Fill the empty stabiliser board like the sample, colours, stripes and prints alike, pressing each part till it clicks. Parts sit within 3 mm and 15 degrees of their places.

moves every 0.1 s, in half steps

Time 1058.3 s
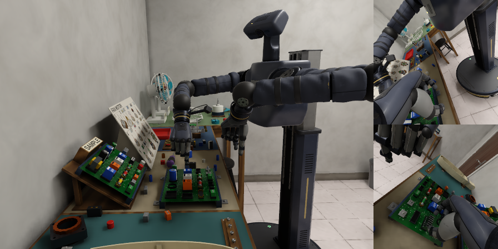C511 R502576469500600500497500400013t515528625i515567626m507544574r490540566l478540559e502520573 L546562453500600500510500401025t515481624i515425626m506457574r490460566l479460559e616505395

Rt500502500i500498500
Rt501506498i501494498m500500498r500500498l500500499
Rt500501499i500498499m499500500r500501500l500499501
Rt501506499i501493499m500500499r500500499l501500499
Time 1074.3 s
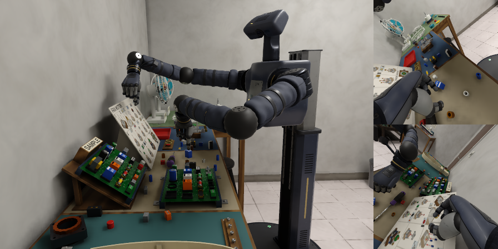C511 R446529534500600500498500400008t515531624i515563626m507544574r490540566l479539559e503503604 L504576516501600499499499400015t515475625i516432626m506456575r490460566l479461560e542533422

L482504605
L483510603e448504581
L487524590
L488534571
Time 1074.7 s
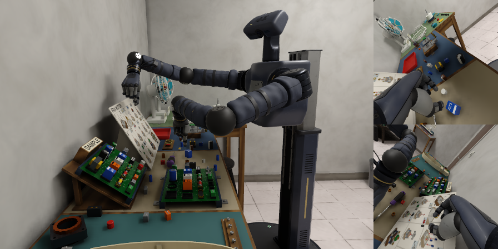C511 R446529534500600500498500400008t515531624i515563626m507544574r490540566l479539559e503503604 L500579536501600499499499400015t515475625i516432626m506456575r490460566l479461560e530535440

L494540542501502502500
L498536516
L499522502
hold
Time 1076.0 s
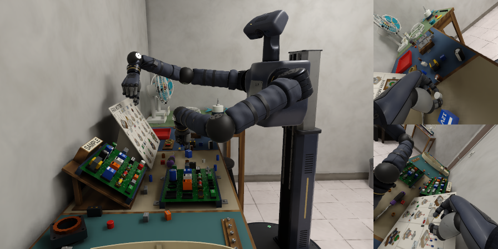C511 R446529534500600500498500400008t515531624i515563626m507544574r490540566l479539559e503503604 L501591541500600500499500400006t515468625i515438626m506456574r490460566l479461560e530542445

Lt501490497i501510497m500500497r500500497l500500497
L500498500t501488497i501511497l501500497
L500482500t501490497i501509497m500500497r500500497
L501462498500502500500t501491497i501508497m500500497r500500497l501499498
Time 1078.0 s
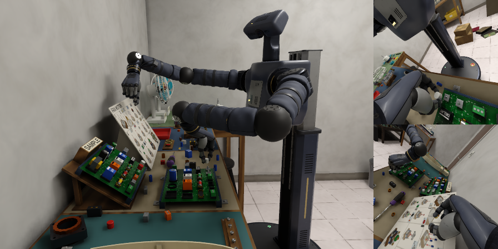C511 R446529534500600500498500400008t515531624i515563626m507544574r490540566l479539559e503503604 L521578473500600500430500428005t515467624i516439625m506456565r490458558l478458552e559531407

L504506485t501494499i500505499
Lt501496499i500504499m500500501r500500501l501501501
Lm500500502r500500502l501501502
Lr500501502
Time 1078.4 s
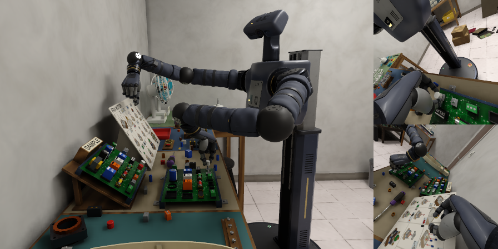C511 R446529534500600500498500400008t515531624i515563626m507544574r490540566l479539559e503503604 L521579471500600500429500430005t515468624i515439626m506456566r490458559l479459553e560531407

Lm500500502
L500506500
L500510500
L500510500
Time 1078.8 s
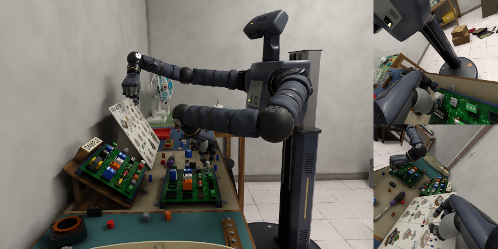C511 R446529534500600500498500400008t515531624i515563626m507544574r490540566l479539559e503503604 L521581471500600499429500430005t515468624i515439626m506456568r490459560l479460554e560531407

L500510500
L502508501
L502508501
hold
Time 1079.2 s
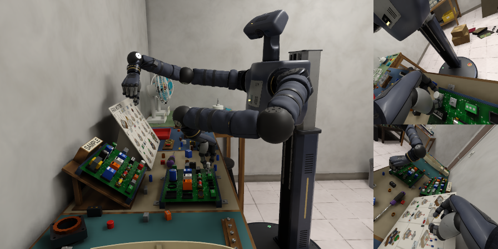C511 R446529534500600500498500400008t515531624i515563626m507544574r490540566l479539559e503503604 L522582472500600499429500430005t515467624i515439625m506456568r490459560l479460554e560532407

hold
hold
Lt500498500i500502500
Lt500501500i500501500
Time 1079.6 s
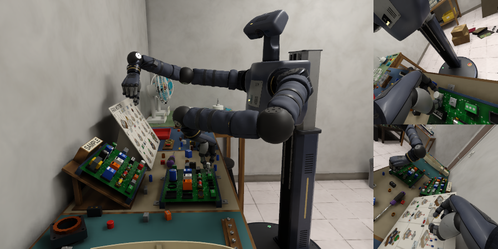C511 R446529534500600500498500400008t515531624i515563626m507544574r490540566l479539559e503503604 L522582472500600499429500430005t515467624i515439626m506456568r490459560l479460554e560532407

Lt500502500i500499500
Lt500503500i500498500
Lt500504500i500496500
Lt500503500
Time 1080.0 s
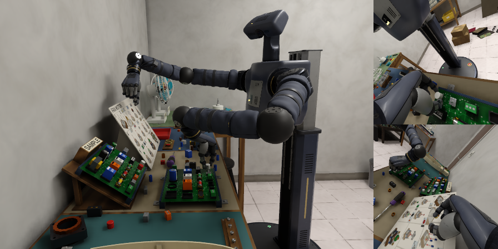C511 R446529534500600500498500400008t515531624i515563626m507544574r490540566l479539559e503503604 L522582471500600499429500430010t515471624i515436626m506456568r490459560l479460554e560532407

Lm500500502r500500502l500500502
L500500500m500501504r500500503l500502503
Lr500499503
Lm500501503r500500502l501501503
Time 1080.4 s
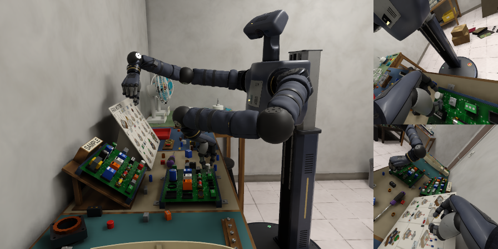C511 R446529534500600500498500400008t515531624i515563626m507544574r490540566l479539559e503503604 L522582471500600499429500430012t515472624i515434626m506457571r490458563l478461557e560532407

L499494502m500500502r500500502
L501480502m500500502
L501476502502502501500m500499502r500500501l500500501
L501482504r500501501
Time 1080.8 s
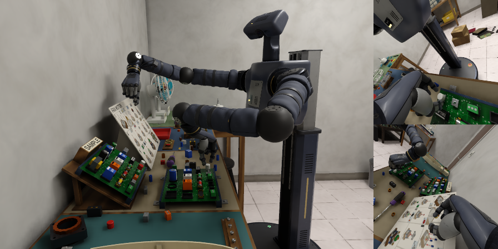C511 R446529534500600500498500400008t515531624i515563626m507544574r490540566l479539559e503503604 L522579472500600500428500430012t515472624i515434626m507457574r490459565l479461559e560531407

L501490504500500500500t500495500i500507499r500501502
Lr500501501
L500502500i500506500
Lt500496500i500504500
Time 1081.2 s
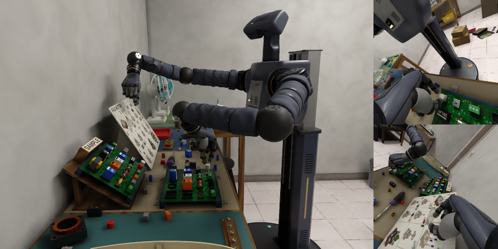C511 R446529534500600500498500400008t515531624i515563626m507544574r490540566l479539559e503503604 L522578472500600500428500430004t515467624i516441626m507456574r490460566l479461559e560531407

L500504500t500496500i501504500
Lt500496500i501505500
L500504500t500496500i501505500
L500508500t500496500i500505500
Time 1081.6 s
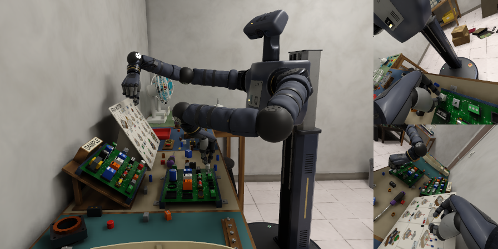C511 R446529534500600500498500400008t515531624i515563626m507544574r490540566l479539559e503503604 L522579472500600500428500430000t515463624i517446626m507456574r490460566l479461559e560531407

L501520498t500496500i500504500
L499534498t500495500
L499540496t500498499i500503499
Lt500494498i501508497m500500498r500500498l500499499
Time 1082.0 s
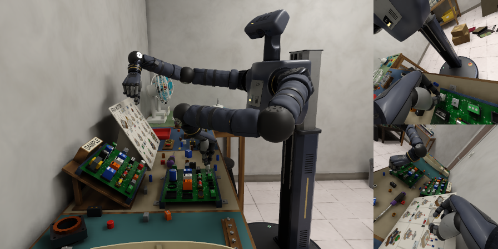C511 R447529534500600500498500400008t515531624i515563626m507544574r490540566l479539559e503503604 L522580472499600500428499430000t515461624i516448626m507456574r490460566l479461559e560532407

L499538496t501492497i502509497m500500497r500500497l501500497
Lm500500497r500500497l501499497
Lm500500497r500500497
L499524496t500493498i501507497
L501502498t500498499i500501499m500500501r500500501l500500501e498492499
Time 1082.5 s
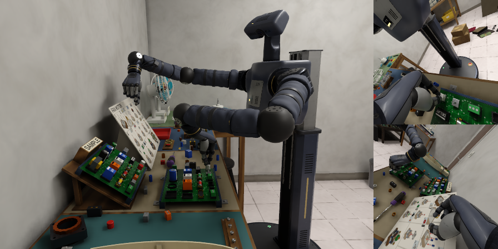C511 R446529534500600500498500400008t515531624i515563626m507544574r490540566l479539559e503503604 L522580473499600500428499430000t515461624i517449626m507456570r490460562l479460556e560532407

L499486510501498498500t500504500i499493500m500500504r500500502l500500502
L496480530500492500500t500506500i499491500r500499503
L494482557500486500500t500508500i499490500r500500502l500500502
L490490580500482500500t500513500i499486500r500500502
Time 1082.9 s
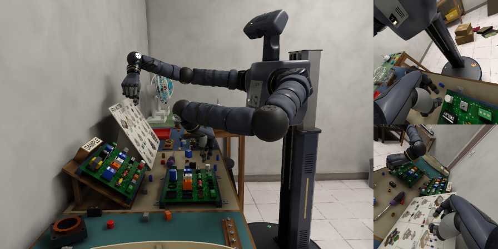C511 R446529534500600500498500400008t515531624i515563626m507544574r490540566l479539559e503503604 L521577479500600500433500426003t515466624i516440625m507456574r490459565l479460558e557531409

L486496594500478500500t500519500i499481500
L484500599500476500500t500517500i499483500e453510541
L485500602500474500500e452506545
L487498602502474501500e453508549
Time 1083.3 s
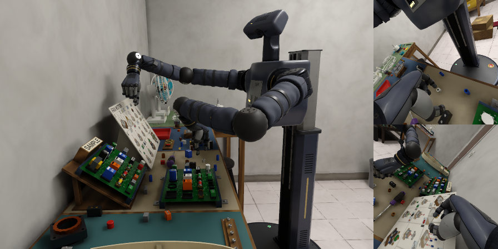C511 R446529534500600500498500400008t515531624i515563626m507544574r490540566l479539559e503503604 L517577501501600499447500415032t515485624i515421625m507456574r490460566l479460559e546533418

L487498602502476501500e454508553
L485500602499476502500
L485502604499474502500
L485500604502474501500
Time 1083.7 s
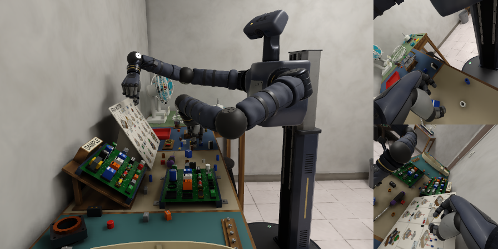C511 R446529534500600500498500400008t515531624i515563626m507544574r490540566l479539559e503503604 L514577524500600499464499407034t515486624i515420625m507456574r490460566l479460559e535535432

L485500602502476501500
L485502602501476502500
L485504602501474502500e466492576
L485506602499474502500
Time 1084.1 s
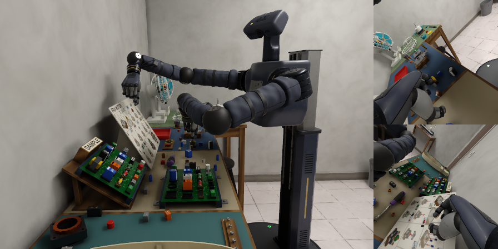C511 R446529534500600500498500400008t515531624i515563626m507544574r490540566l479539559e503503604 L511577547501600500482500402034t515486624i515420625m507456574r490460566l479460559e526535448

L485508596499478502500
L487512584502480501500
L490516564502482501500
L492520541501486502500
